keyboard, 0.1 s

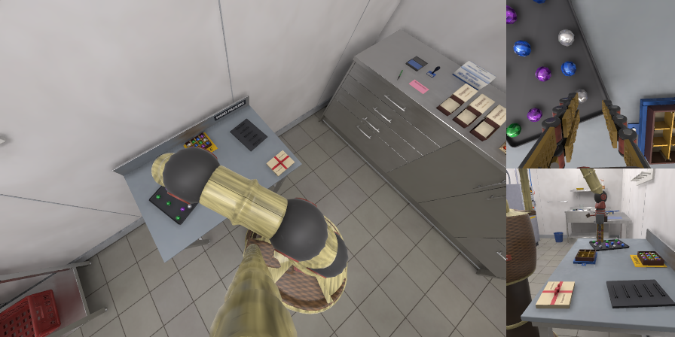R -330 931 214, 2 100 -1, 81 -1 58, 34. Base. Camera 998, 1 93 36, 100 -1 0

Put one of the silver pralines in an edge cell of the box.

> a4 f4 s1
